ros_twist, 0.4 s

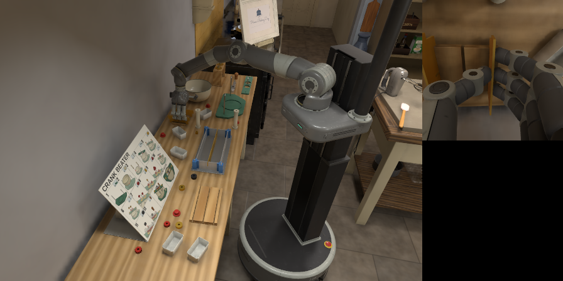R 511 -573 58, 5 7 -100, 52 85 9, 0, tips 0 -12 174, 30 9 177, 0 9 177, -30 9 177. Base. Camera 847 910 1036, -27 -75 -61, -94 33 1

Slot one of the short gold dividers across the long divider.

twist: {linear: {x: 0.000, y: -0.001, z: 0.008}, angular: {x: 0.00, y: 0.00, z: 0.00}}
gripper: {position: 0.000}
thumb: {thumb_x: 0.000, thumb_y: 0.000, thumb_z: 0.000}
index: {index_x: 0.000, index_y: 0.000, index_z: 0.000}
middle: {middle_x: 0.000, middle_y: 0.000, middle_z: 0.000}
ring: {ring_x: 0.000, ring_y: 0.000, ring_z: 0.000}
cmd_vel: {linear: {x: 0.000, y: 0.000}, angular: {z: 0.000}}
